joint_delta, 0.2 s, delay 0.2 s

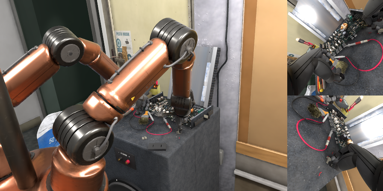R joints 29 40 6 109 -29 -7 -16, 509 -295 15, 0 -1 -100, 97 23 0, 0, tips 13 30 104, 14 47 104, 6 37 58, -8 35 51. L joints -57 69 -40 91 51 8 -24, 539 -124 67, -1 0 -100, -97 25 1, 18, tips 14 -18 91, 14 -60 91, 6 -37 63, -8 -34 55. Torso joints 8. Camera -396 -509 579, 85 34 -39, 33 -94 -10

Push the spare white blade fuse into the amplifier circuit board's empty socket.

R309501302558704396542500t501501500i500499500m500500501r500500500 L500500500500500500500501t500500500i500500500m500500500r500500500
